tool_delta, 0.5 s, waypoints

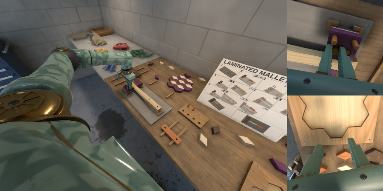R 518 406 -125, 0 100 0, 67 0 74, 48. L -101 487 564, 2 100 1, -62 0 78, 13. Base. Camera 553, 0 72 69, 100 0 0

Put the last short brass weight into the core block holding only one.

R500500500 L500501497501501500513 B500500500
